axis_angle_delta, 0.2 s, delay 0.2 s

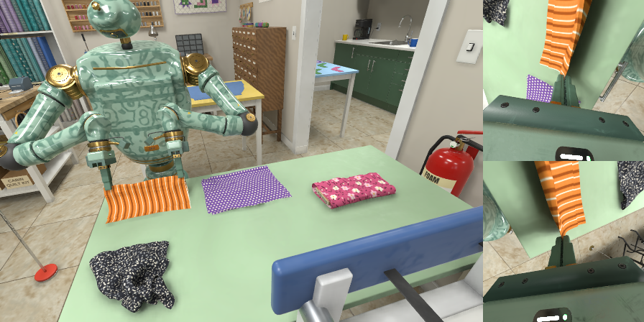R 383 -129 875, 42 -1 -91, 91 -1 42, 2. L 386 111 873, 43 0 -90, -90 1 -43, 2. Base. Camera 1131 165 1338, -84 19 -51, 25 97 -5

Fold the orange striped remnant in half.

right position: 3.9 0.0 3.8; rotation: 0.07 1.00 -0.02 5.8; gripper: 0.3
left position: 3.9 0.0 3.8; rotation: 0.01 1.00 0.02 5.8; gripper: 0.3
base: 0.0 0.0 0.0
